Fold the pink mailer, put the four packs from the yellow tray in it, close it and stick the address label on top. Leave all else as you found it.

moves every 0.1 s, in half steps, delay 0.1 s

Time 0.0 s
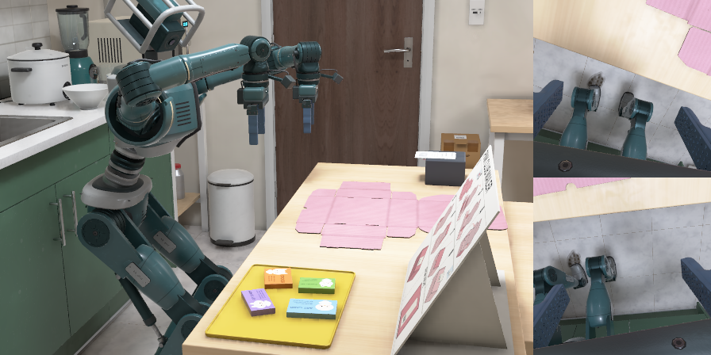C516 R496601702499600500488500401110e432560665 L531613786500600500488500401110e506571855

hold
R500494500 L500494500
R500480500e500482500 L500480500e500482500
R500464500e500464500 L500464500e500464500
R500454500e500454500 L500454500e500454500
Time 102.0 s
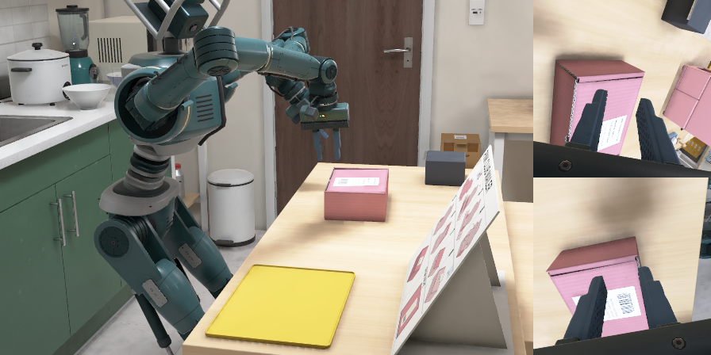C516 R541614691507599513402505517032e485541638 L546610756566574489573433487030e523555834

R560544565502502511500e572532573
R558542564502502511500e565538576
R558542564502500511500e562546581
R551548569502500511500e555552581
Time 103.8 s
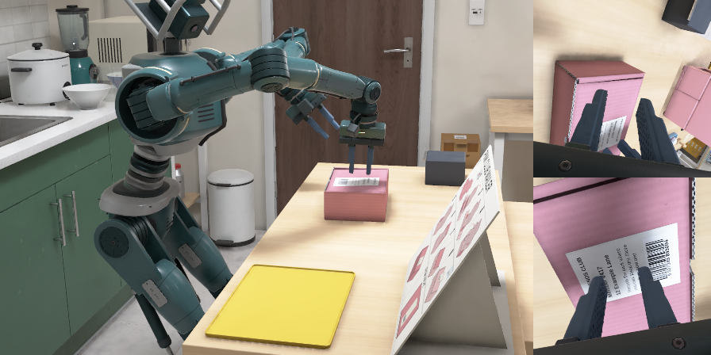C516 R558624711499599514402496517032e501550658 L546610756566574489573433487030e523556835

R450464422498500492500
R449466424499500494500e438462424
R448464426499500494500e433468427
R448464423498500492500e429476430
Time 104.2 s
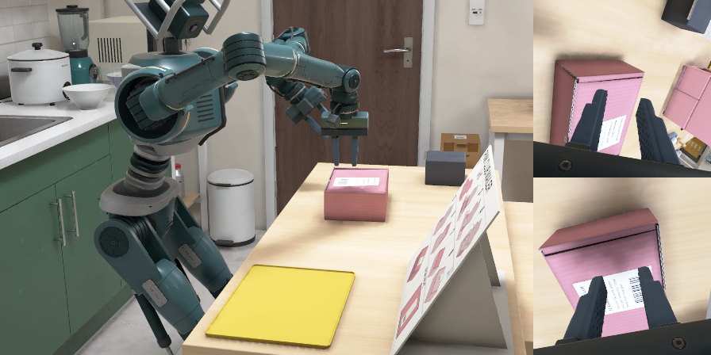C516 R547617695505599513402502517032e488542641 L546610756566574489573433487030e523556835

R449466421498500492500e423482431
R452468428499500494500
R469480456
R489494483
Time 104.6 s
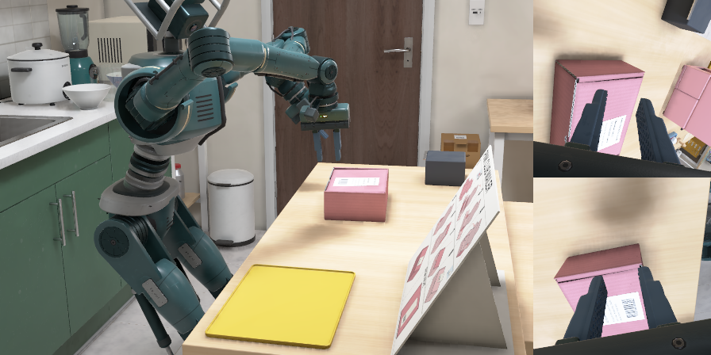C516 R537610681510599513402507518032e473539629 L546610756566574489573433487030e523555835

hold
hold
hold
hold
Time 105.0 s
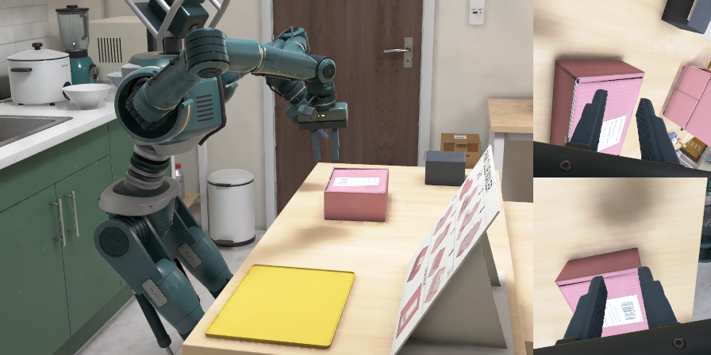C516 R537610681509599513402507517032e473539629 L546610756566574489573433487030e523555835

hold
hold
hold
hold
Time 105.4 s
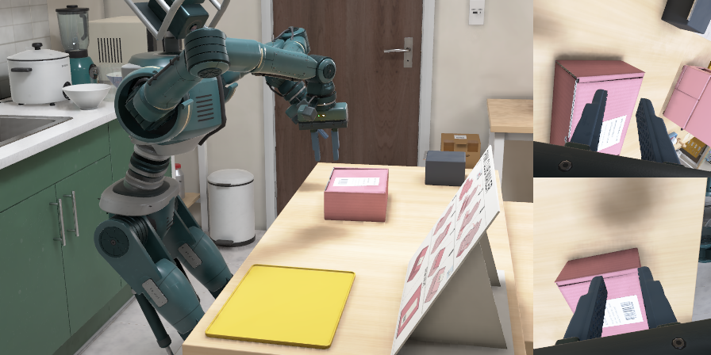C516 R537610681509599513402507517032e473539629 L546610756566574489573433487030e523555835

hold
hold
hold
hold
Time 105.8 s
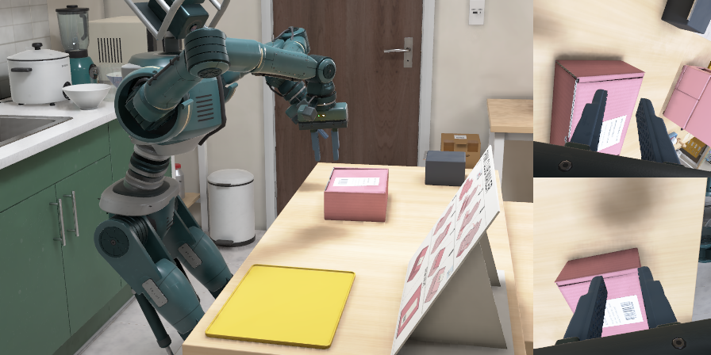C516 R537610681509599513402507517032e473539629 L546610756566574489573433487030e523555835

done
